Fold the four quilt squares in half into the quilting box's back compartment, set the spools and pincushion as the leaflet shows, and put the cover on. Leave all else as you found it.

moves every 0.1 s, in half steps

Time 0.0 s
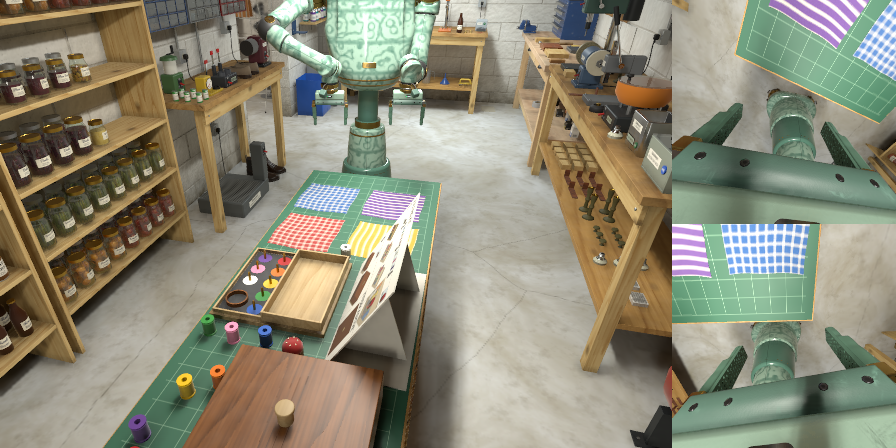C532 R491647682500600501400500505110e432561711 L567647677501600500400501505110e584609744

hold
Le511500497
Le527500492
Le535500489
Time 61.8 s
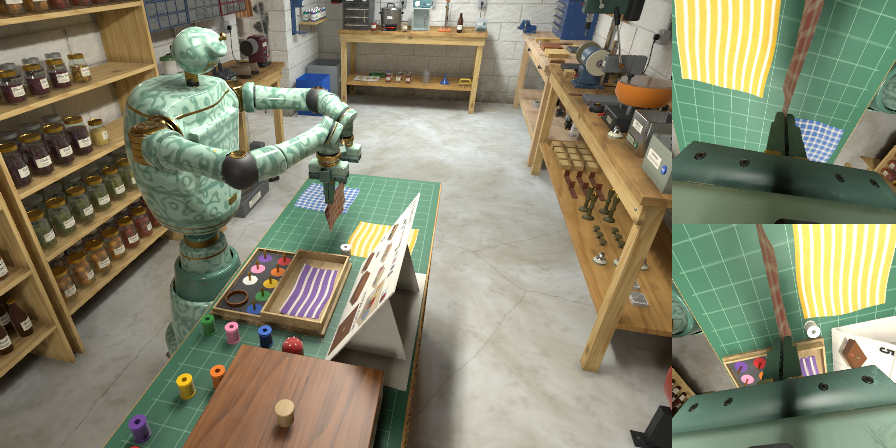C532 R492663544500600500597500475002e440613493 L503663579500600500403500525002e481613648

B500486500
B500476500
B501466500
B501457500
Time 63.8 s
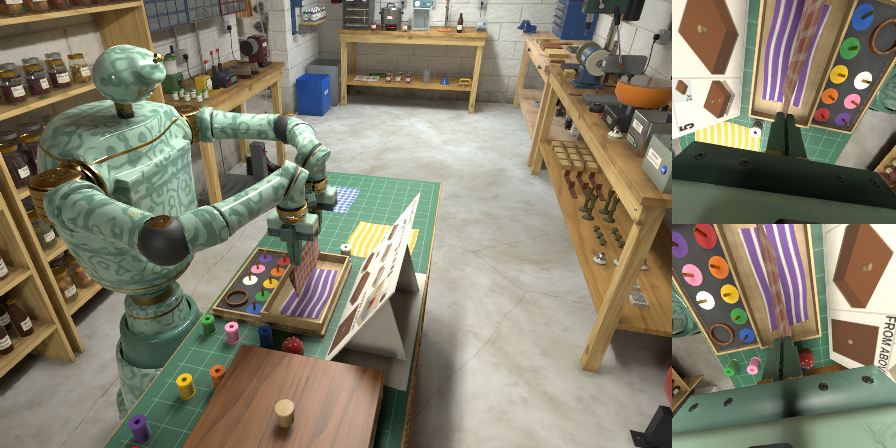C532 R473663466500600500597500475002e421613416 L484663502500600500403500525002e462613570

hold
hold
hold
hold
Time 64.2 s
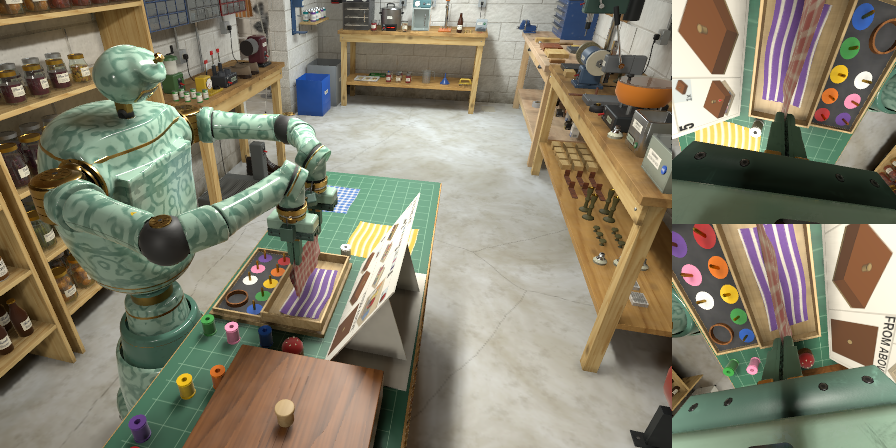C532 R473663466500600500597500475002e421613416 L484663502500600500403500525002e462613570

hold
hold
hold
hold
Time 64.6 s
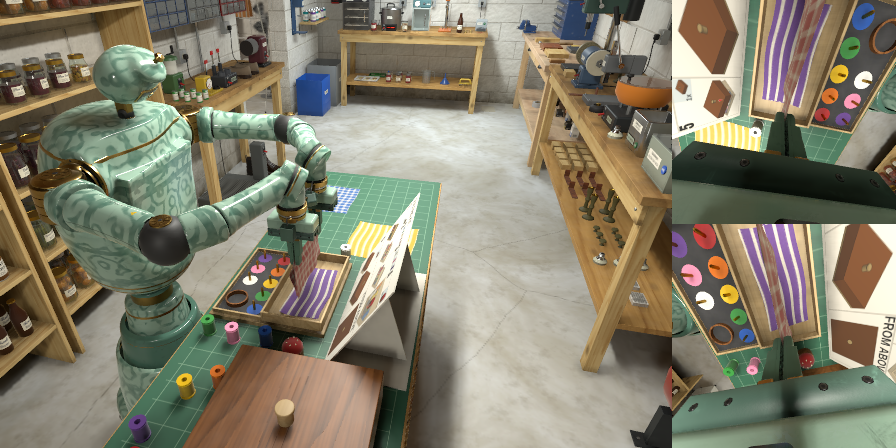C532 R473663466500600500597500475002e421613416 L484663502500600500403500525002e462613570

hold
hold
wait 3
R510504498498500495500 L508504498498500495500
R521510495497500489500 L518510496497500489500
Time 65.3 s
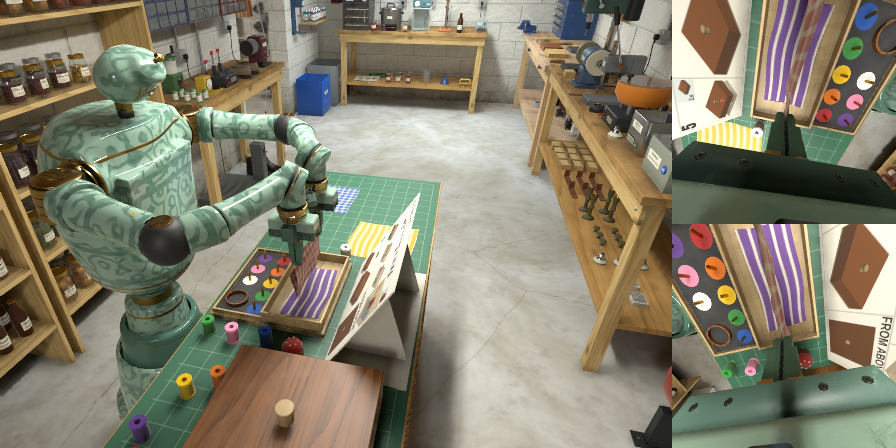C532 R474664466502600499597498475002e421613416 L485664502502600499403502525002e462613570

R525514495496500486500 L521514495496500486500
R523514494496500486500 L521514495496500486500
R521516495496500486500 L518514496498500487500
R521514495498500487500 L518514496498500487500
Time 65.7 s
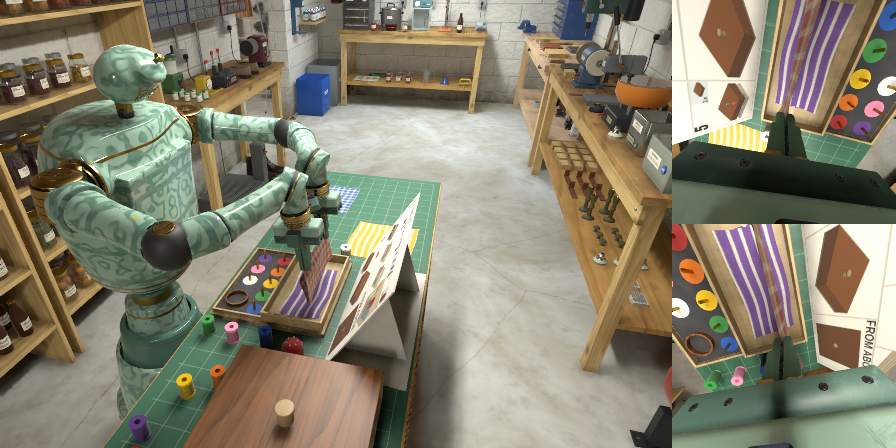C532 R479667465512599497596488475002e421616416 L490667501511599497404512525002e462616571

R521516495497500489500 L518516496497500489500
R521516495497500489500 L517516498497500489500
R520516497497500489500 L515518497497500489500
R516516495498500492500 L513518498498500490500
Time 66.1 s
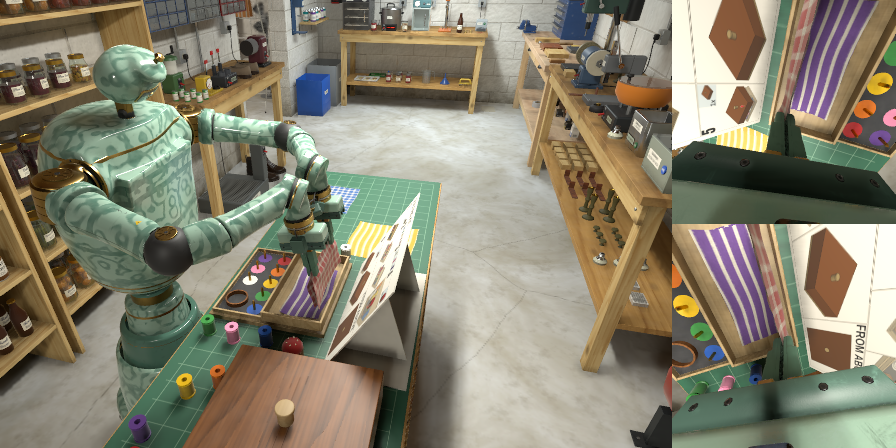C532 R484671464519598495595481475002e421619417 L493671500519598495405519525002e461619571

R514518496498500492500 L510518498498500490500
R510518498497500489500 L507516499497500489500
R502518501497500489500 L502518501496500491500
R496518503498500490500 L496518503498500492500
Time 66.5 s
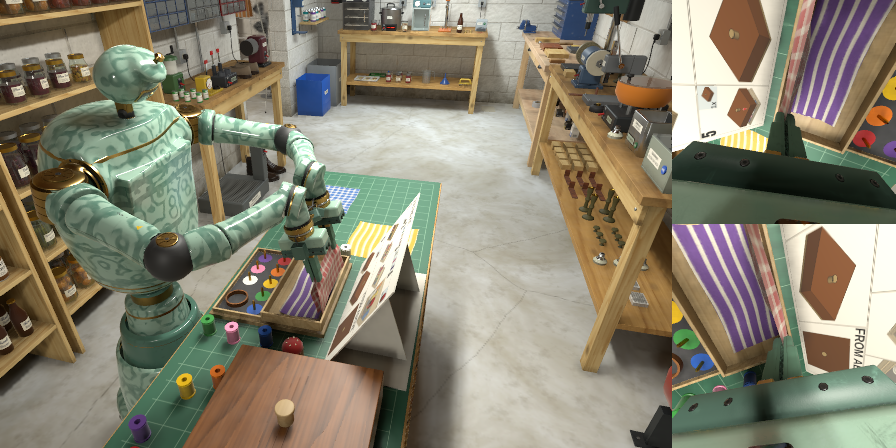C532 R485675464525597493594474476002e421622417 L495675500525597493407526524002e461623572

R493518501498500490500 L493518501498500490500
R490518502496500491500 L490518502498500490500
R487518502496500491500 L489518503496498491500
R486516504498500490500 L488516505496500491500
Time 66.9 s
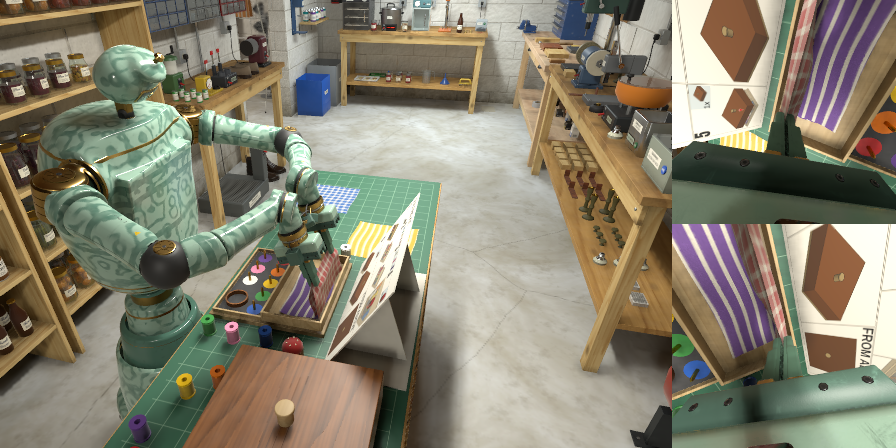C532 R484679464532594491591467477002e419625415 L493679500532594492408533523002e460625575

R485516503498500490500 L484516505498500490500
R483518502498500492500 L482516504498500490500
R482518504498500492500 L484516505498500490500
R484516505497500489500 L483516507498500492500
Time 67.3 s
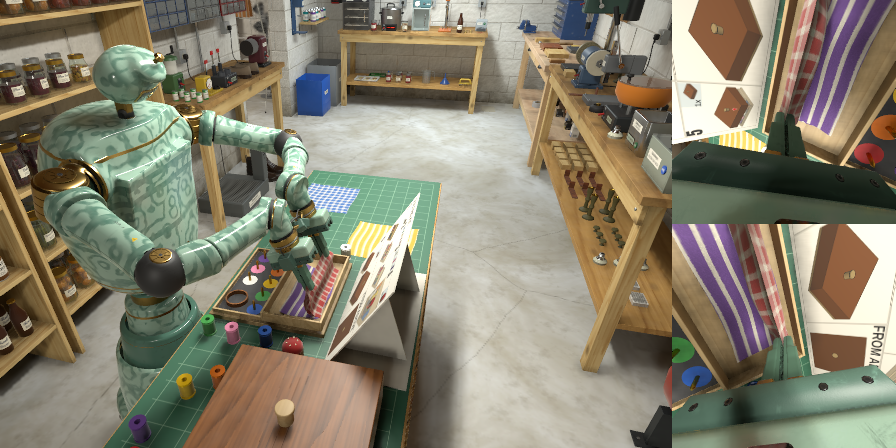C532 R480683465538592490589461477002e417628413 L490683501538592490411539523002e459628577

R482516504497500489500 L481518506498500492500
R482516504498500492500 L482518504498500492500
R482516504497500494500 L484516505498500492500
R484516505498500492500 L484516505498500492500
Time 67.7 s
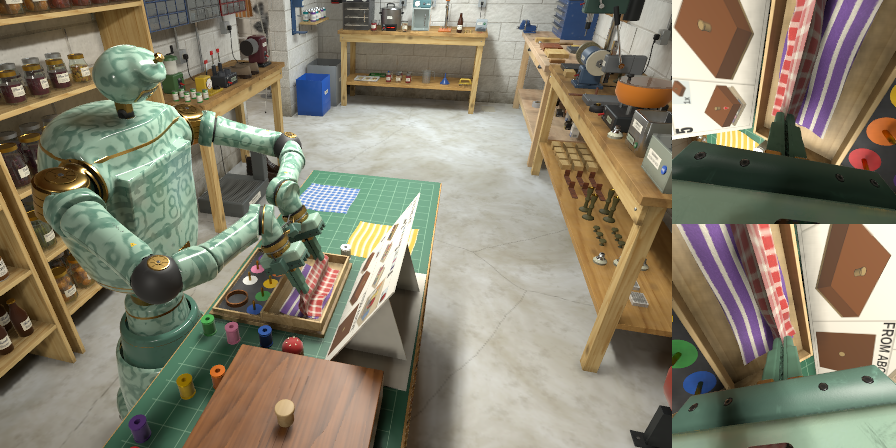C532 R477686466544589488586455478002e415631411 L486686502543589489413545522002e458631580

R484516505498500492500 L484516505498500492500
R483516502498500492500 L482516504498500492500
R482516504499500493500 L482514504499500493500
R484514505499500493500 L484512505499500493500
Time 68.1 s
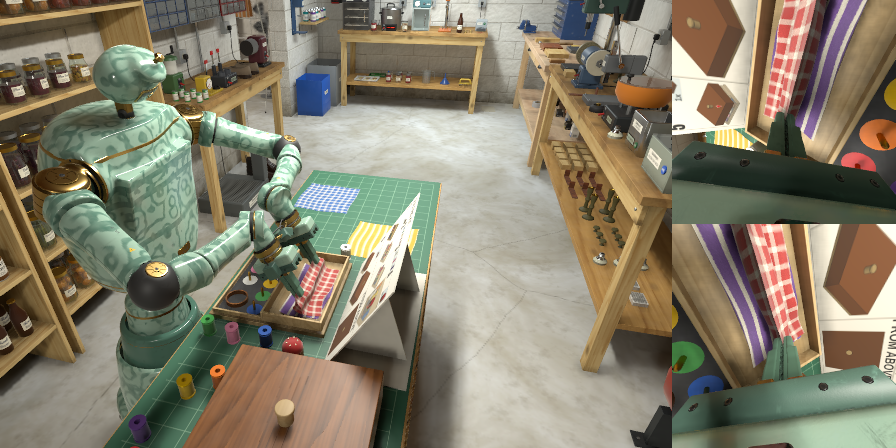C532 R473690467549587488584450478002e413635410 L483690503548587488416550522002e457634581

R485512503498500492500 L484512505498500492500
R485512503497500494500 L486514506498500492500
R486512504497500494500 L486512504499500493500
R486512504498500495500 L488512505498500495500
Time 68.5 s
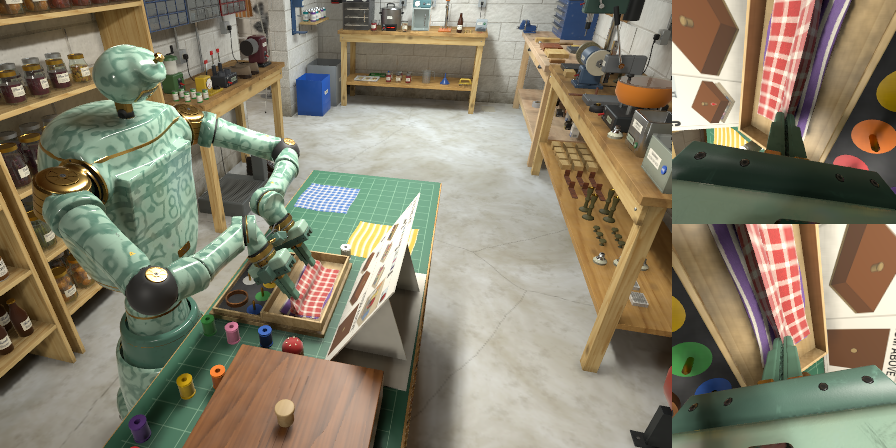C532 R471692468553584486581445479002e412637410 L480692504553584486419555521002e456637582

R487512502498500495500 L489512503498500495500
R489510503 L489510503
R490508502499500497500 L490508502499500497500
R492506502499500497500 L492506502499500497500
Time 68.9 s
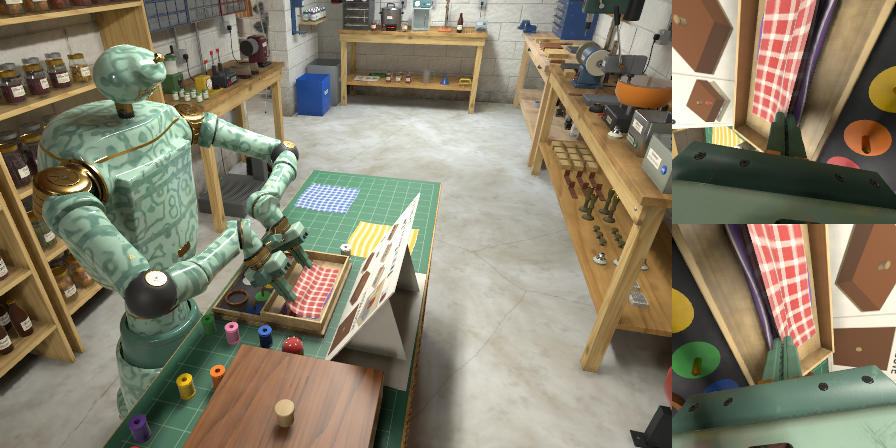C532 R468695468555582486580443480002e410639410 L478695504555582485420557521002e455639583

R492506502499500497500 L492506502
R493506501 L492506502
R496504500
L497500501501500498500
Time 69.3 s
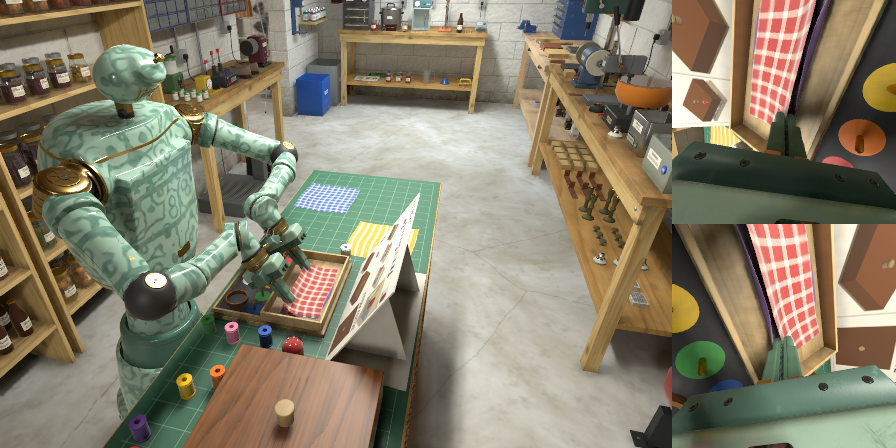C532 R467696468556582486579443480002e410640410 L477696504555582485421557520002e455640583

hold
hold
R495496502 L495498502
R489494503500500500516 L491496504500500500516
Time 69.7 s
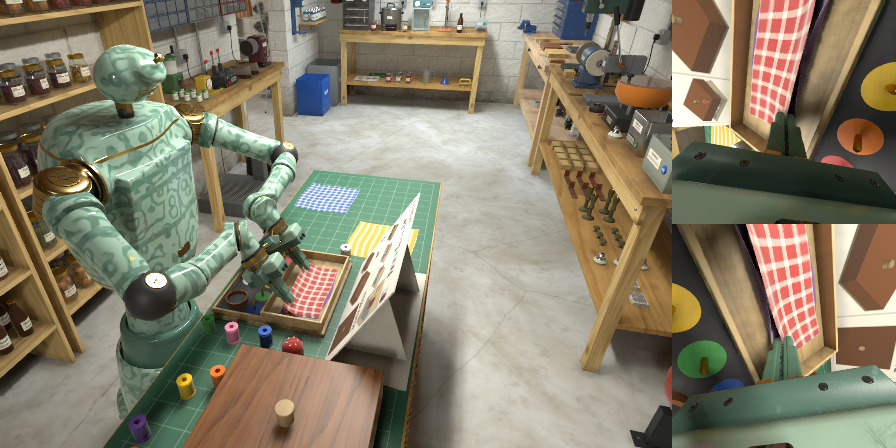C532 R467695469555582486579443480002e410640410 L476695505556582486421557521002e455640583

R493494501 L494496503
R500496500 L500494500
R500494500 L501492498
R496492503 L496490500
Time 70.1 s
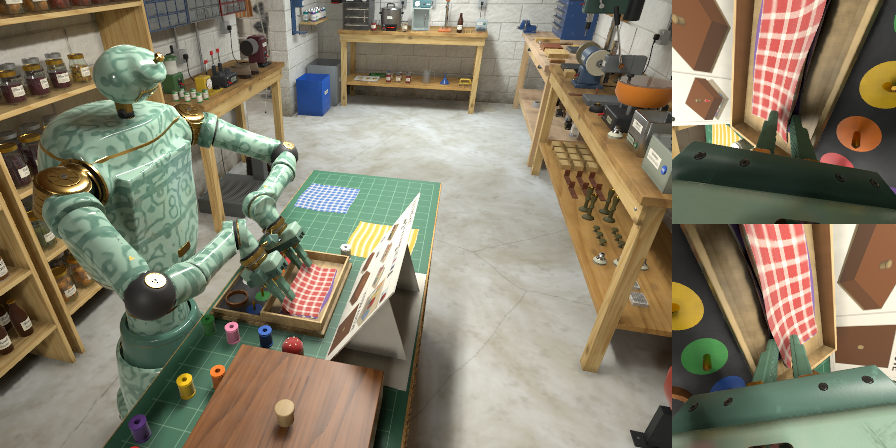C532 R466694469555582486579443480018e410640410 L476694505556582486421557521018e455640583

R492488502 L490488502
R489484503 L489486503
R487482502 L489484503
R486480504 L486480504
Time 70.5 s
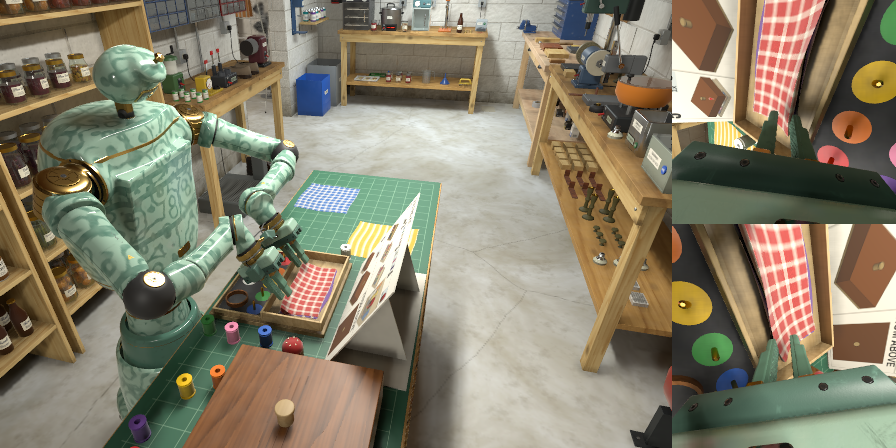C532 R464691469555582486579443480018e410639409 L473691505556582486421558521018e455639584

R485478503 L484478505
R485476503 L485476503
R492478502501500503500 L492478502501498503500
R500480500501500507500 L500480500502500508500
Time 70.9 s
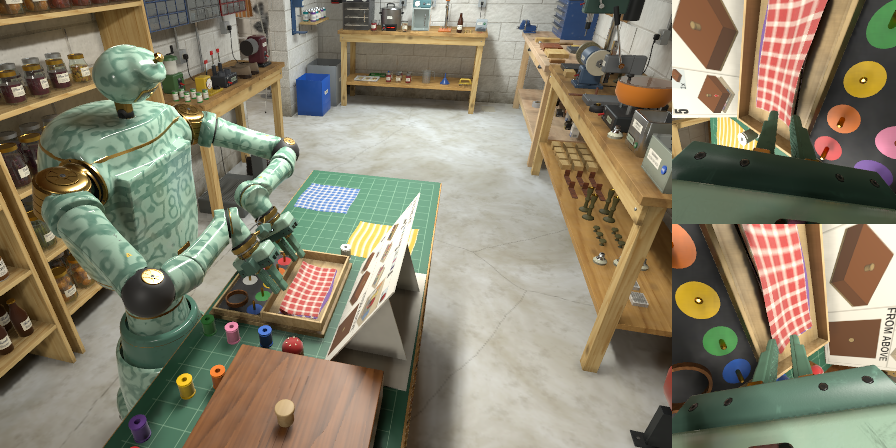C532 R462687470554583486580444480018e410637408 L471687506555583486420556520018e456637584

R505480498502500513500 L505480498503500511500
R507476499504500514500 L507476499504500514500
R507472499504500514500 L508472498504500514500
R505474498504500514500 L505474498504500514500
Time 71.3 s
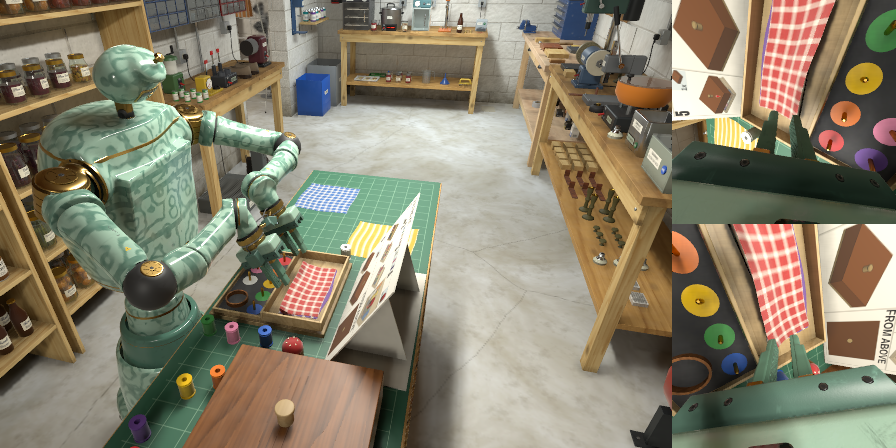C532 R464682469546588488585452478018e412633408 L473682505547588488415548522018e458633583

R505478498503500511500 L505476498502500513500
R504480500502500510500 L505480498502500510500
R503488499502500505500 L503488499502500505500
hold
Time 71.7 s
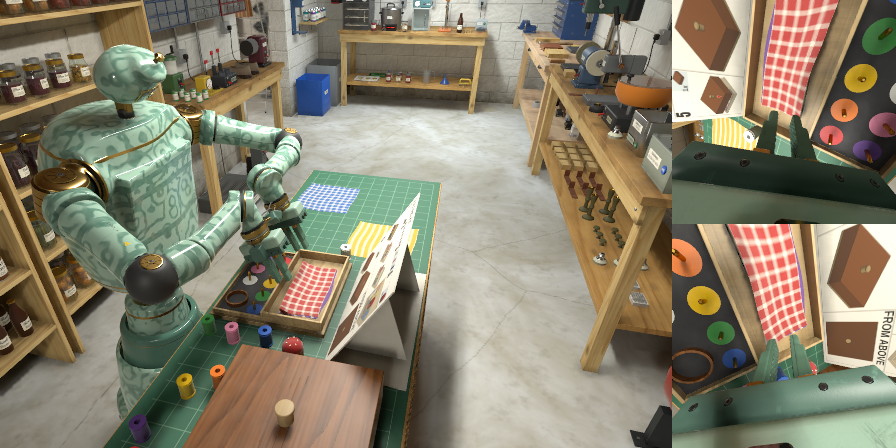C532 R465679469541591489588458478018e414629409 L474679505541591489412542523018e459629583

hold
R499498502
R499498502
B500505500
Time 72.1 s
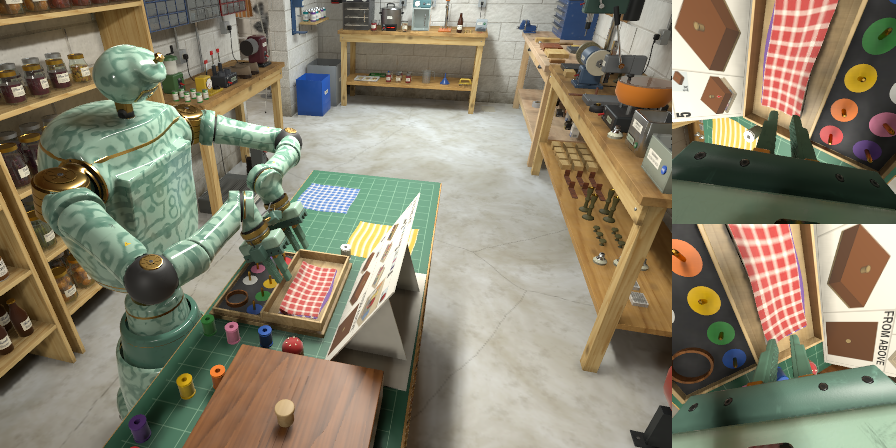C532 R464679469541590489588457478018e414629408 L474679505541591490412542523018e459629583

B500513500
B500523500
B501533500
B501542500
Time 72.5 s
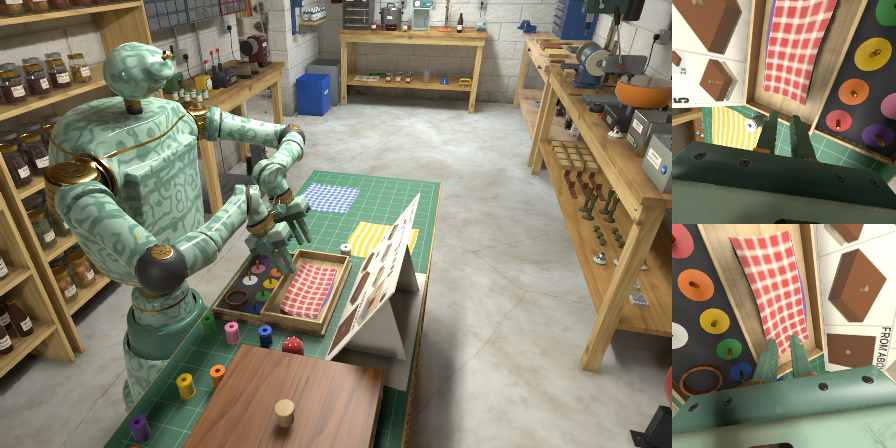C532 R467679479541590490588457478018e416629417 L476679515541591490412543523018e461629591

B501548500
B500554501
B501559501
B501562500
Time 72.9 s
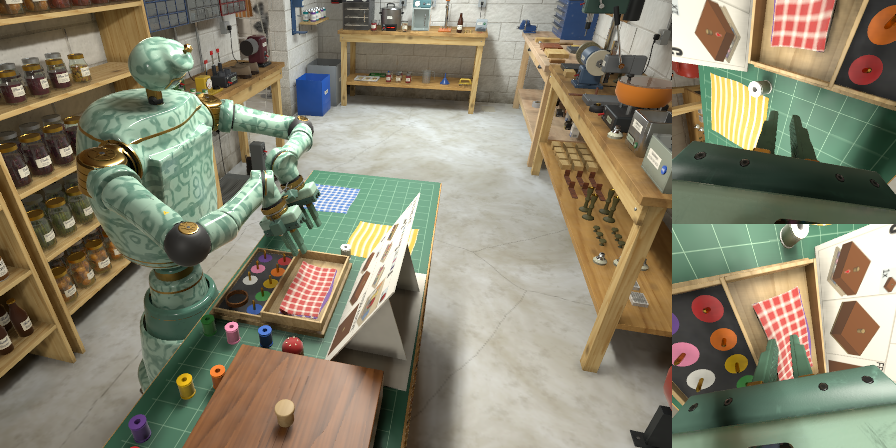C532 R473679502541590490588457478018e422629438 L482679538541590490412543522018e467629612

B501562500
B501562500
B501560501
B500557501
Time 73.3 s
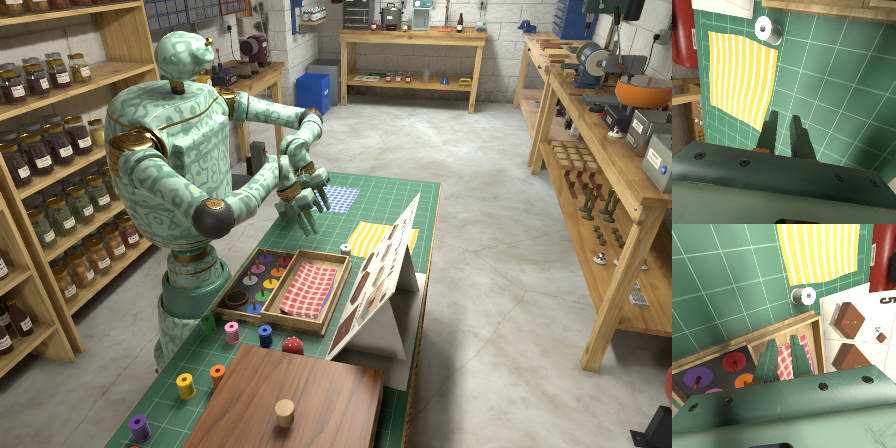C532 R480679527541590490588457478018e429629463 L489679563541591490412543522018e473629637

B500552500
B501546500
B501538500
B500529501
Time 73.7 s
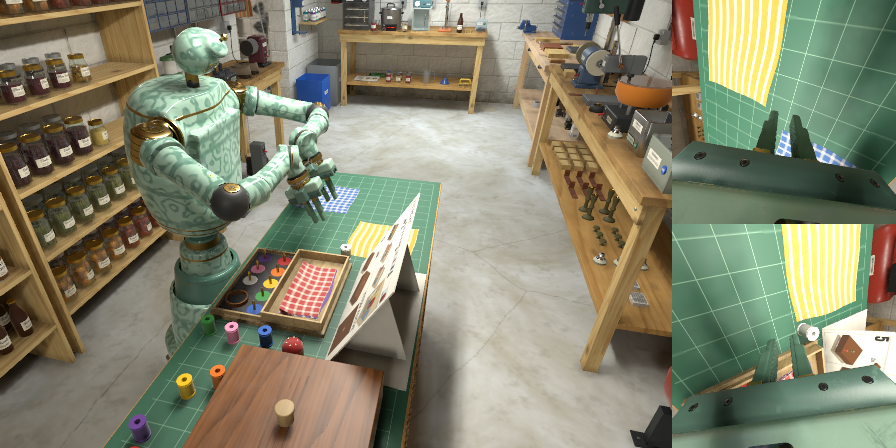C532 R485679545541590489588457478018e434629482 L494679581541591489412542522018e478629656

B500520500
B500510500
hold
hold
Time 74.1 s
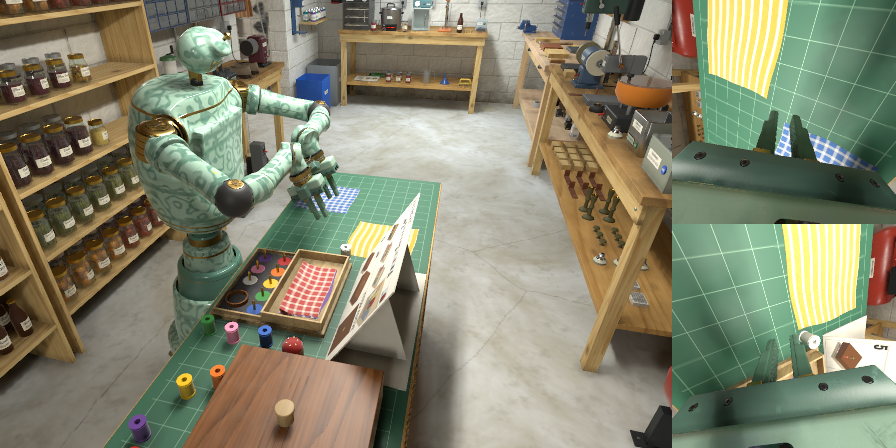C532 R486679548541590490588457478018e435629487 L495679584541591490412542522018e480629662

hold
hold
R516510495 L516510495
R533520488501500503500 L534520487501500503500
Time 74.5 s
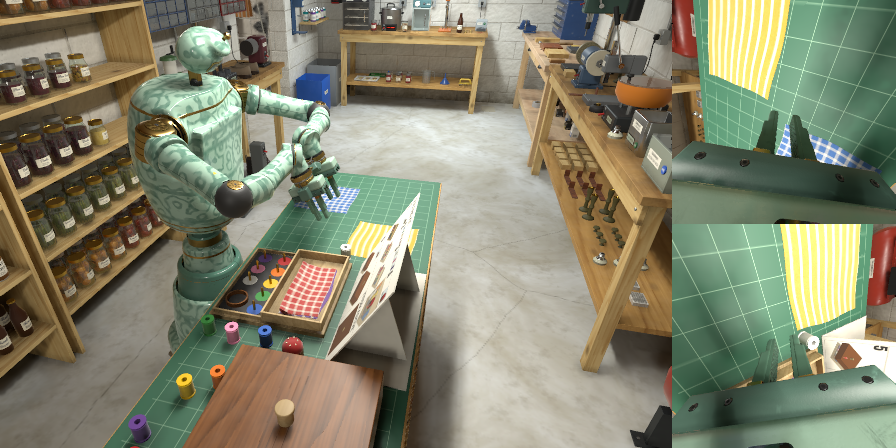C532 R488680547541591489588458478018e435630487 L497680583541591490412542522018e480630661

R542526484 L543526482
R544526485501500503500 L542526484
R543524487 L542524486499500502500
R542524486502500501500 L542524486
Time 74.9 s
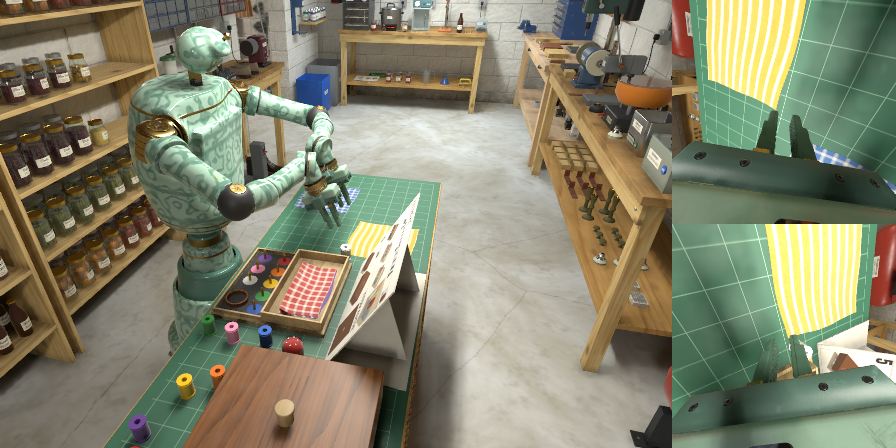C532 R497686544539592490589460478018e436633490 L506686580539592490411540522018e479633658

R542524486 L542524484499500502500
R542524486501500503500 L541524483
R542524486 L541524483501500503500
R542524486 L540524485
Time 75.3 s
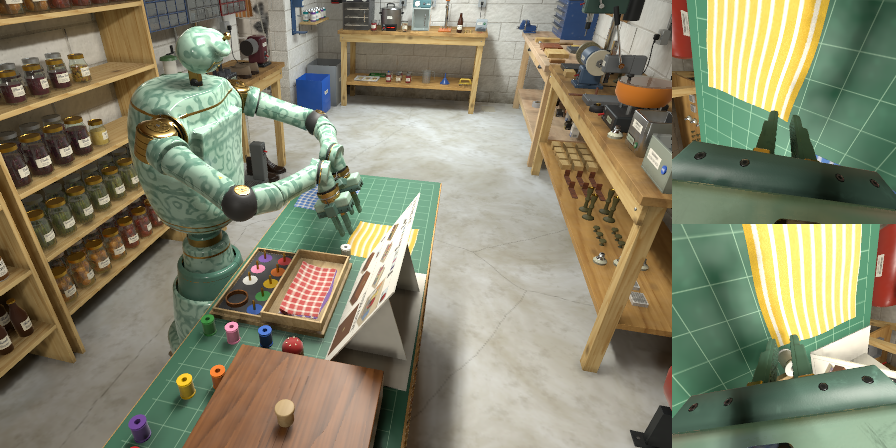C532 R506691542537592490590462477018e437635493 L515691577537592491410538523018e478635653

R542524486500500500500 L542524484
R539524487502500501500 L540524485500500500500
R532526492 L533526488
R524528493500500500500 L524526493
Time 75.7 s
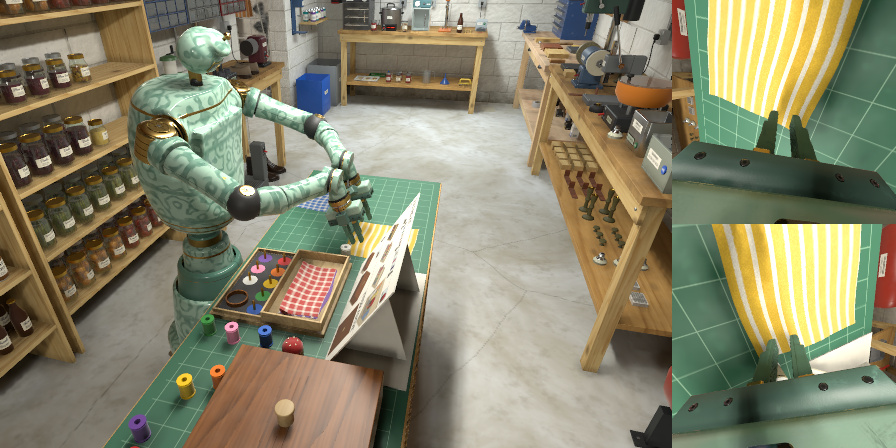C532 R514697539536593491590463477018e439637497 L523697574536593491410538523018e478637647

R515524497 L514524496
R508518498 L508520498
R503514499 L503514499
R500512500 L500510500
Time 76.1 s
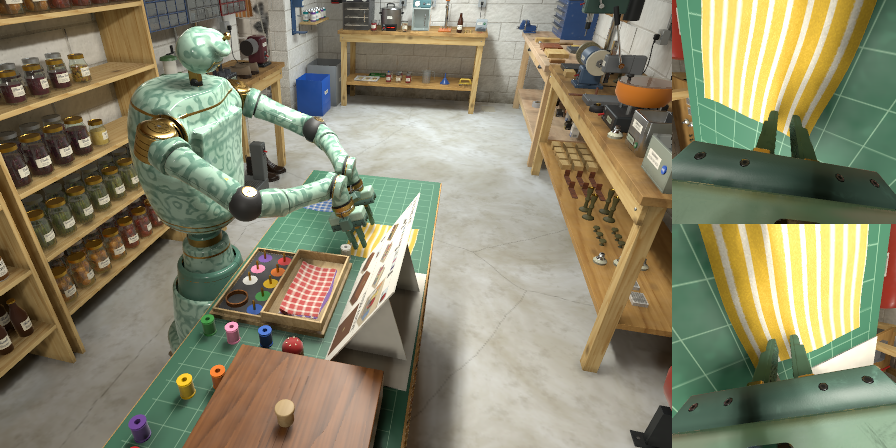C532 R516701539536593491590463477018e439639500 L525701574537593491410538523018e477639644

R498508499 L497508501
R498504499 L498506499
hold
R500502500
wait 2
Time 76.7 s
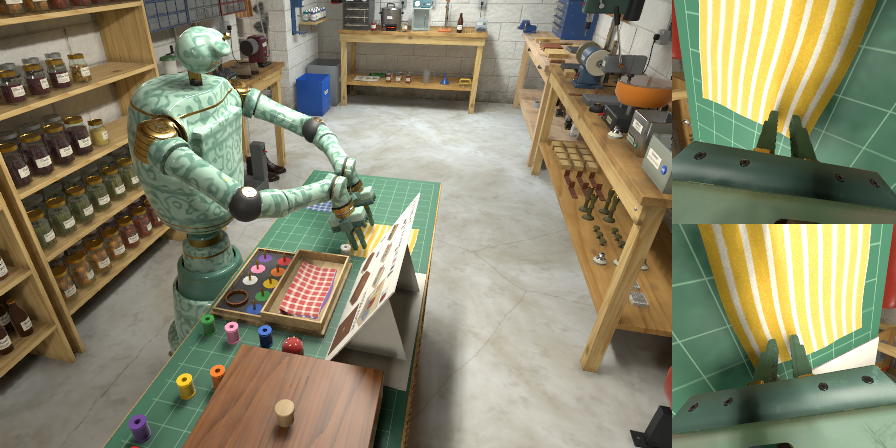C532 R516702539536593491590462477018e439640500 L525702574537592491410538523018e476640644

R496502503 L496502503
R494502506 L494502506
R490502510 L490504510
R484502514 L485504515
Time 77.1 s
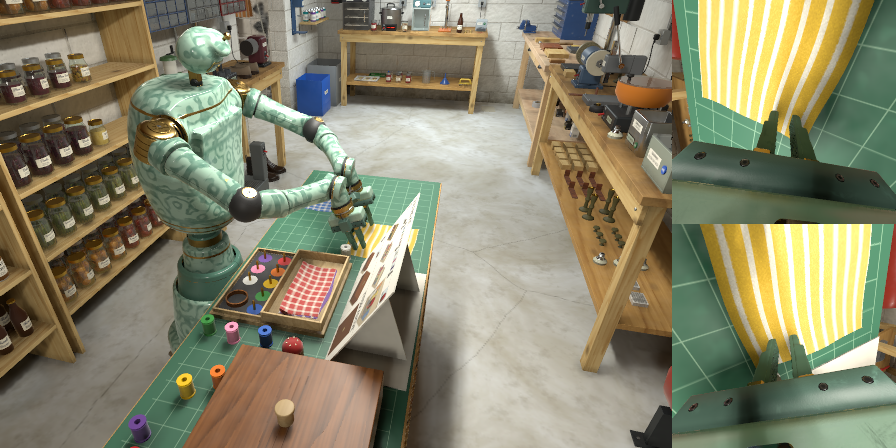C532 R515702539537593491590462477017e439640500 L524702574537592491410538523017e477640646

R480502516 L480504516
R477502517 L478504520
R474502518 L474504518
R473502517 L472504519501500503500
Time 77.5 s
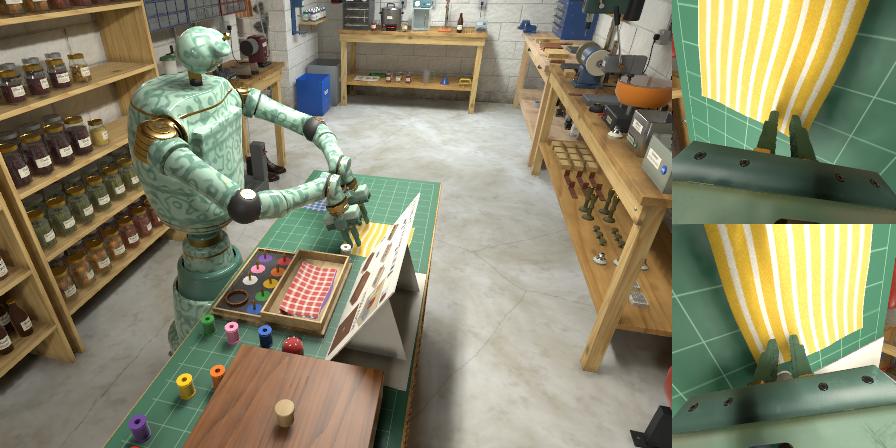C532 R511702542537593491590462477017e438641499 L520702578537592490411539523017e476641650

R469504515 L468504517
R467504514 L466504516
R466504513 L466504513
R462504511 L464504512
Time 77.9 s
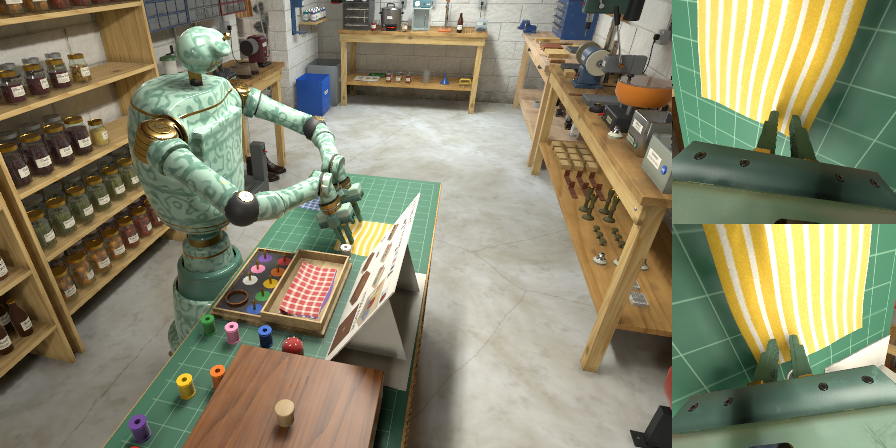C532 R505702545537592491590462477017e437642497 L514702580537592490410538523017e476641655

R460504511 L462504511
R460504511 L462504511
R460504511 L462504511
R460504511 L462504511
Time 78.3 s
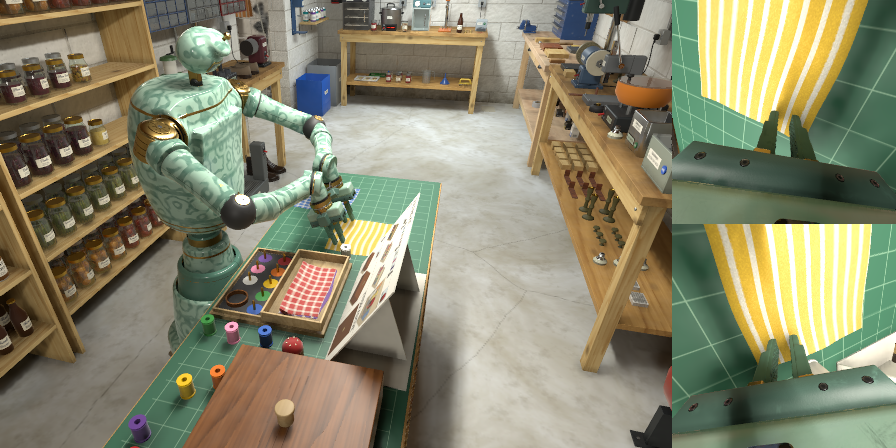C532 R498702547537592491590462477017e434643495 L507702582537592490410538523017e475642658

R460504511 L460504511
R460504511 L459504512
R460504511 L459504512
R460504511 L460504511
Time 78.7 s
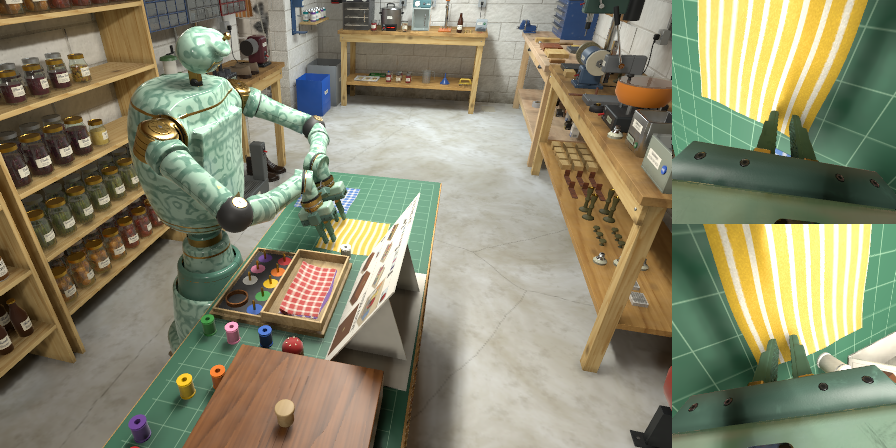C532 R491702549537592491590462477017e433644493 L500702584537592490410538523017e475643661

R463504510 L463506510
R463506510 L465506511
R466506509 L467506512
R468504508 L468506510
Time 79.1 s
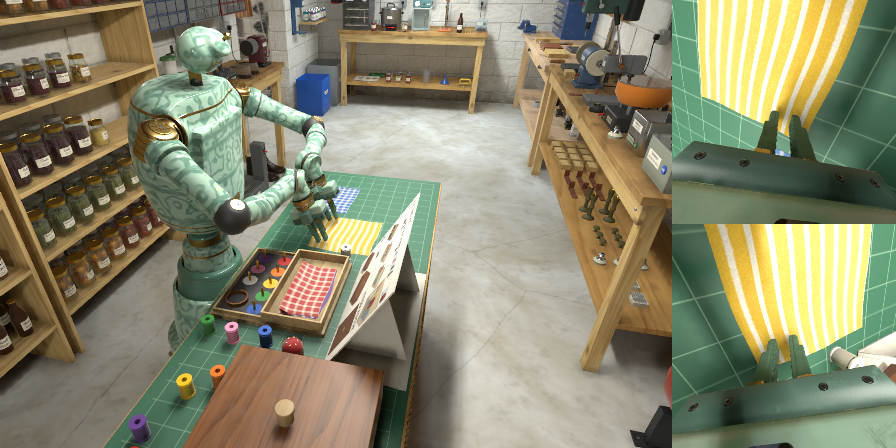C532 R484702551537592491589461477017e431644491 L494702586537592490410538523016e474644663

R474506506 L473506508
R479506505 L479506505
R485506503 L486506504
hold
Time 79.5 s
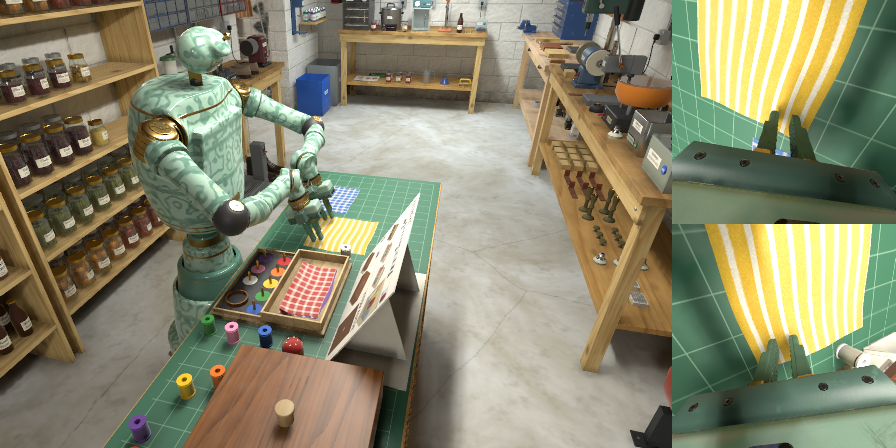C532 R481702551537592491589461477017e431645491 L490702586537592490410538523016e474644663

hold
hold
R495496502 L495496502
R497488501 L496488503
R503476499 L502476501
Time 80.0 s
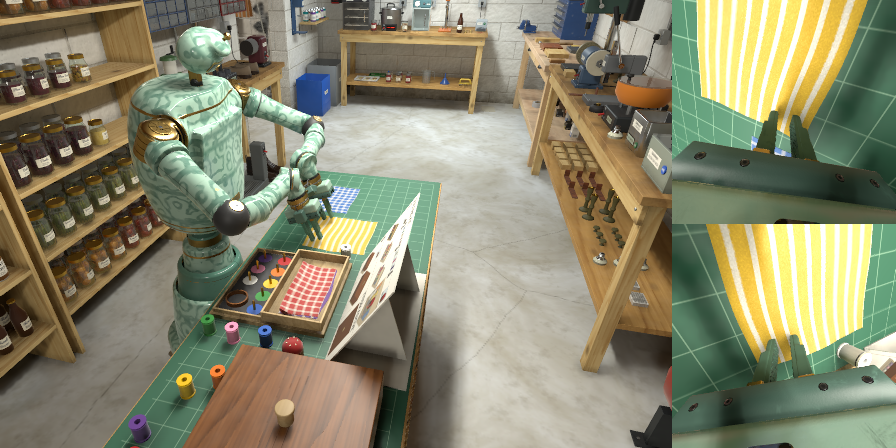C532 R481701552537593491590462477018e431644491 L490701587536593491410538523018e474644664

R506472497499502502507 L507472499500500500507
R512480495502502508500 L514480494502500508500
R521492495505500516508 L523494492505500516509
R524500493506500519500 L528500490505500521500
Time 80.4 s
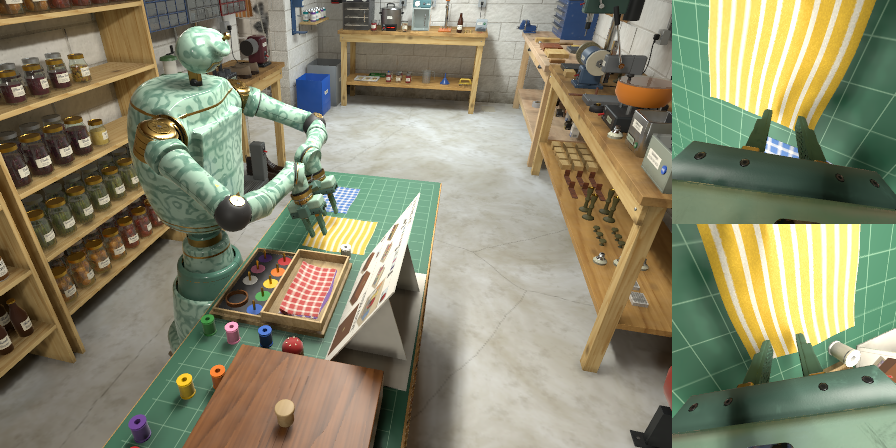C532 R483697551531595492592468476033e433641491 L493697586531595492408532523033e476641662

R525502491505500521507 L529502493505500521507
R525500491505500521500 L529498493505500521500
R525500491507500520508 L527498492505500521507
R523500492507500520500 L527500492506500519500
